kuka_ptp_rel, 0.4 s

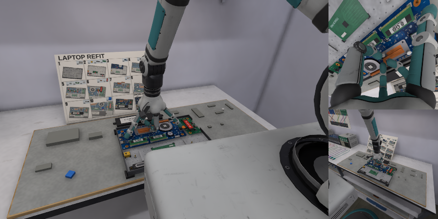R joints -11 50 102 0 28 7, 574 103 54, 0 0 -100, 100 8 0, 18, tips 0 -17 133, 105 -34 136, 10 13 132, -10 14 132, -108 -35 133. Torso joints 778. Base. Camera -2 248 501, 81 -27 -52, -29 -96 5

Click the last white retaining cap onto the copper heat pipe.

PTP_REL {A1 -0.01, A2 -0.60, A3 0.31, A4 0.00, A5 0.30, A6 0.01}
GRIP(19.7)
SET_index({index_x 1.5, index_y 0.0, index_z -0.9})
SET_little({little_x -1.7, little_y -0.6, little_z -0.9})
